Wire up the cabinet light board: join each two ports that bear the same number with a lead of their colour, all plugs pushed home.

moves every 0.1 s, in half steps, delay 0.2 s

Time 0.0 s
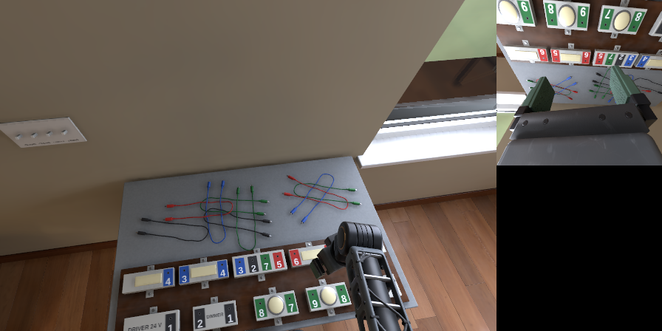C556 R559681296500600500408501461094e547609215

hold
R500504500
R500516500e500516500
R500530500e500532500
R500542500e500542500
R500550500e499542502
R500552500e501542502
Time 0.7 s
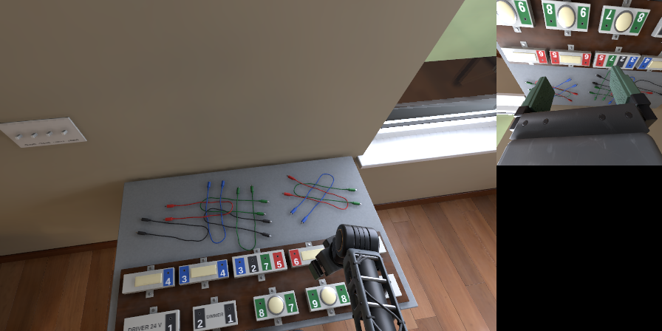C556 R559686296500600500408500461094e547612215

R500542500e500540500
R500538500e500540500
R500538500e500540500
R500540500e500540500
R500540500e500540500
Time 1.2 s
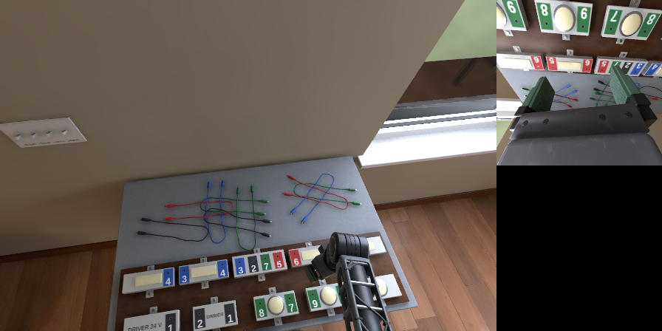C556 R559699296500600500408501461094e547623216

R500538500e500540500
R500532500e501540498
R500520500e499534496
R500508500
hold
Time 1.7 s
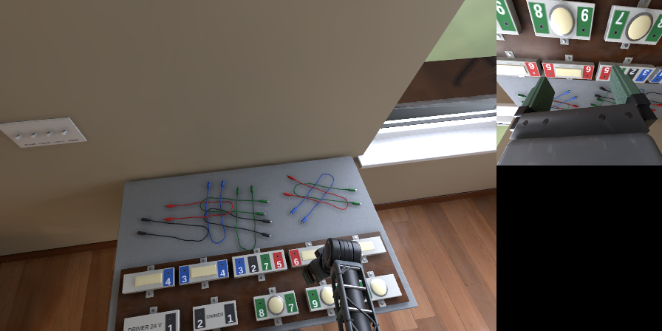C556 R559709296500600500408500461094e547634216

hold
hold
hold
B502500498
B510500486
B522499468
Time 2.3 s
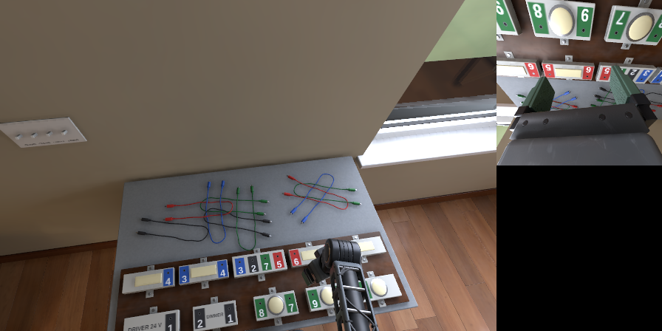C556 R559709296500600500408501461094e547637215

B534498451
R502502502 B541498443
B541498444
B536498450
B526499464
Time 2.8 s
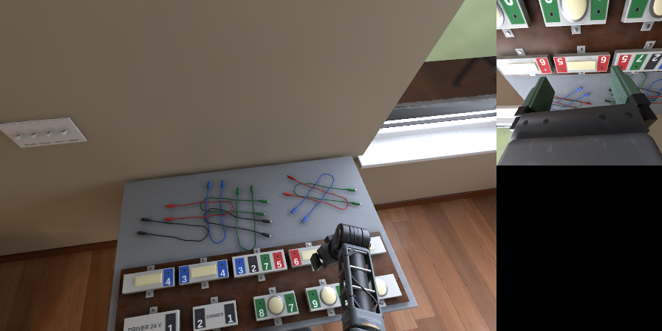C556 R568709307500600500404501473094e546637228

B513500485
R498498498
hold
hold
hold
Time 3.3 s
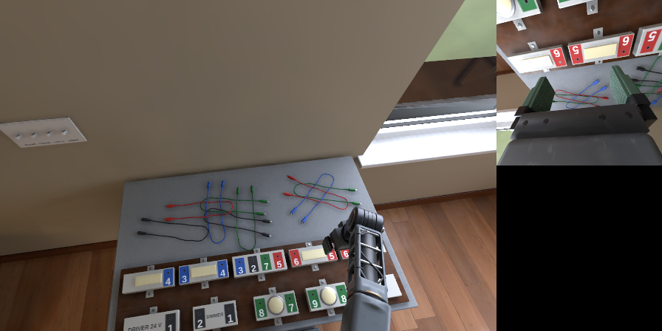C556 R577709315500600500401500484094e547637240

hold
R498502508500508504468
R495506522502518508500
R491514540502532514500
R486520556501546522500
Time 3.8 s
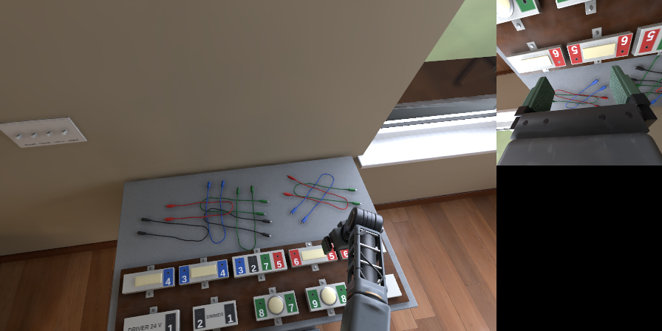C556 R577709316498600501401498488094e548637241

R486522570501556526500
R486524576499562530500
R482526578497564532500
R482526580495564532500
R484524580493564534500
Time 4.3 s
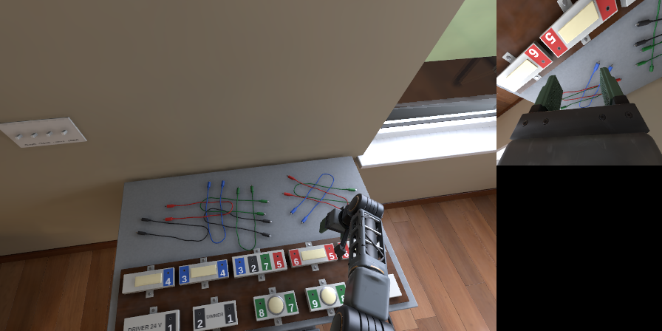C556 R573714331480598505407479530062e553641254

R484524580491562536500
R484524582489560536500
R484522582487558538500
R484522582485558540500
R484524584483558542500
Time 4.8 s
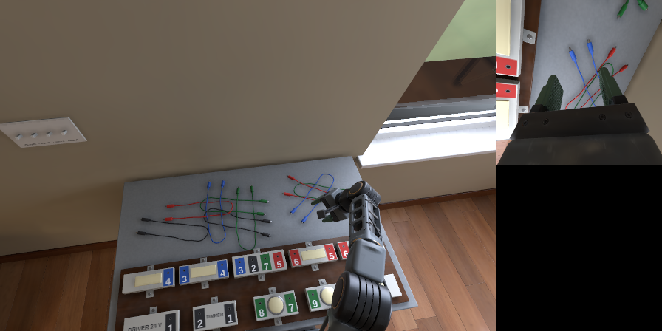C556 R569721353456588517451460577062e560651271

R484524586483554542500
R484524586481552543500
R484524588481552547500
R486522588481548549500
R486520582481542547500
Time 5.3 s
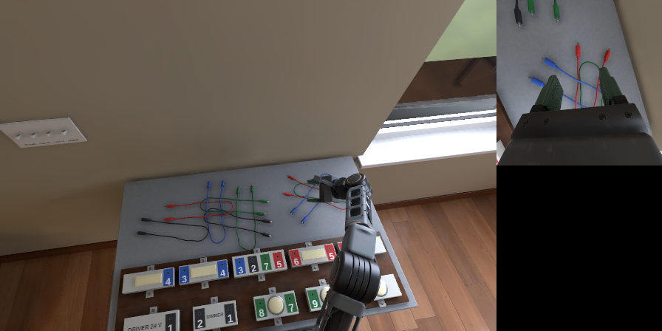C556 R564727376437571531512469594062e566667286

R488520572485534542500
R491514552489524530500
R495508530493514520500
R498502512498508510500
R500500504
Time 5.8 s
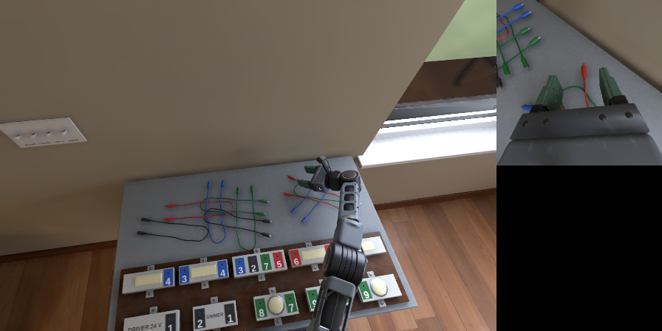C556 R561733396426550545551497586062e568688297

R502498500
hold
R502502500502500500460
R496506504
R488514510
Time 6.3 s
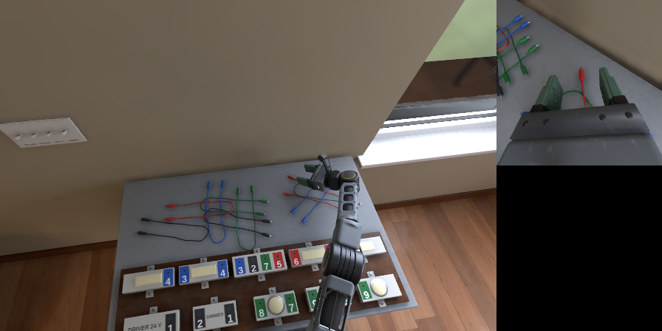C556 R560733398425547547554501584062e569690297

R478528513
R474536517
R474538515
R480532513
R488520508
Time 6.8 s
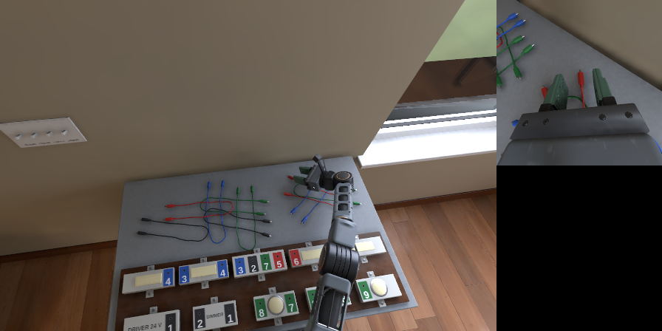C556 R556738401425547547554500584039e567695300

R494512504
R498504500
hold
hold
hold
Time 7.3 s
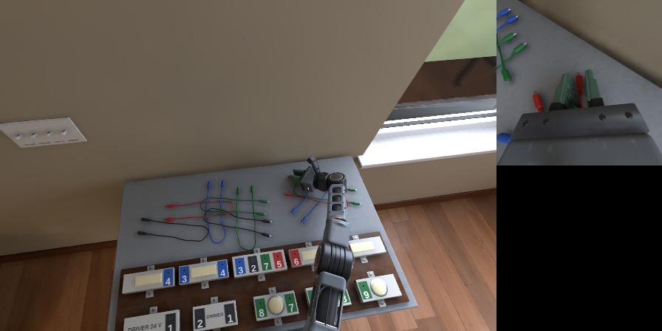C556 R553744403425546548554500584022e566699301

R498504502
R496508502
R494510502500502498500
R496510500
R498510500
R500512500
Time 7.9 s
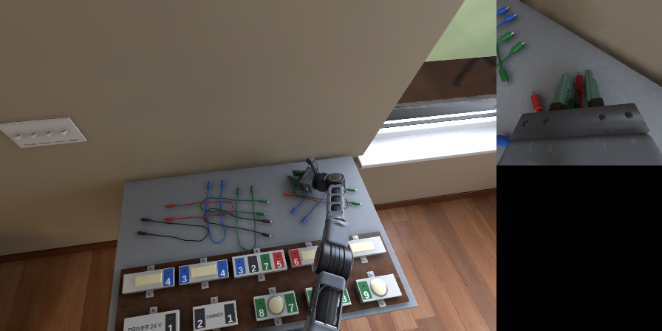C556 R552745403426547548554500584022e565699301

R500500500
hold
hold
hold
hold
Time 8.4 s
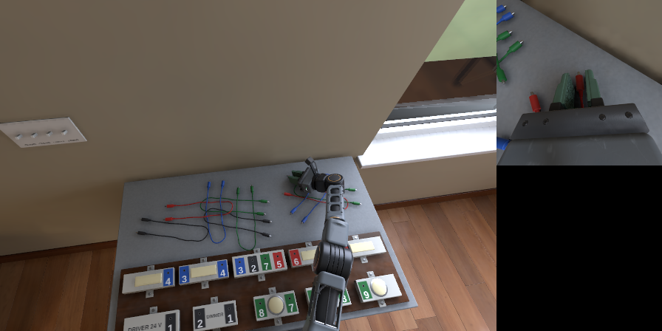C556 R552746403426547548555499584022e565699301

hold
R500500500500500500478
hold
hold
hold
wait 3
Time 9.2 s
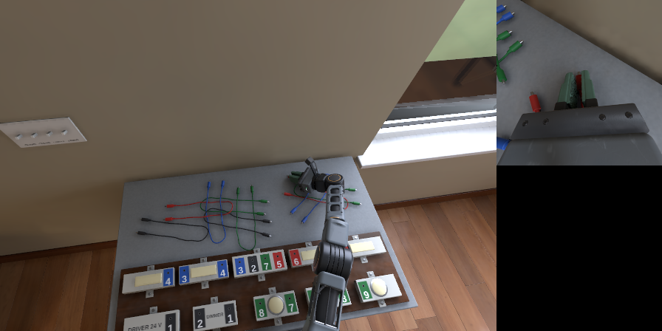C556 R552746403426547548554499584011e565699301

hold
R500494500
R500482500
R508458494502498496500
R516434486508498490500
R527410475514498484500
R535392467519496479500
R539384461525494473500
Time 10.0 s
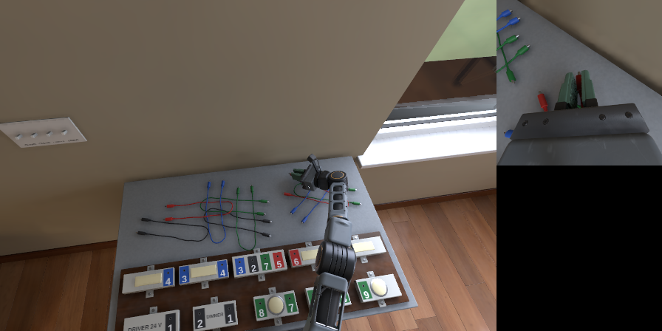C556 R554737402427548549554495584011e565692299

R541380459529494471500
R541378461531496469500
R539380463533496467500
R537378465535494465500
R537376467535496463500
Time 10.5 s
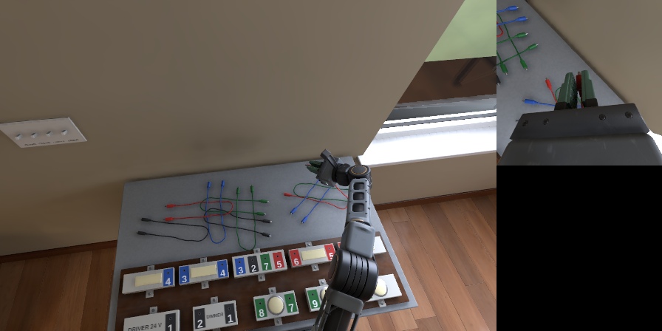C556 R565706391438552559545462581011e565665284

R537374469537496459500
R533374471537496459500
R531370477537496457500
R524370483539496455500
R518376486537496457500
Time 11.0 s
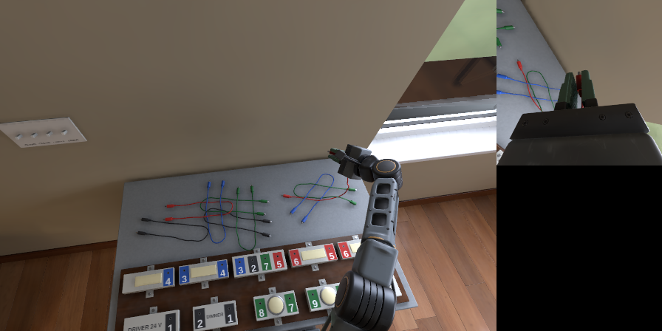C556 R575671382454548575520424562011e561650268

R514388488533496461500
R512410492527498469500
R510430496523500475500
R506442498519500479500
R504446498517498480500
